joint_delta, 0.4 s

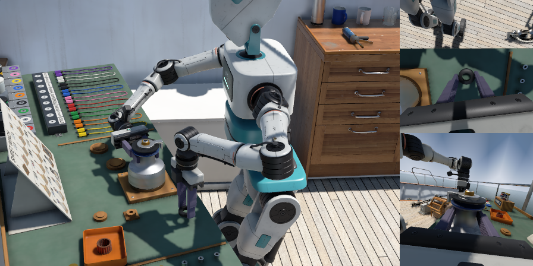R joints 72 14 -100 61 0 64 -112, 436 145 126, -38 92 -2, 92 38 0, 58. L joints 110 83 -119 131 -94 82 -109, 319 340 44, 0 0 -100, -39 92 0, 48. Torso joints 363. Base. Camera 460 1716 1116, -11 -86 -50, -99 12 2

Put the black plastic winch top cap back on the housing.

R499500501499502502499490 L576443611479647619533490 B500500500
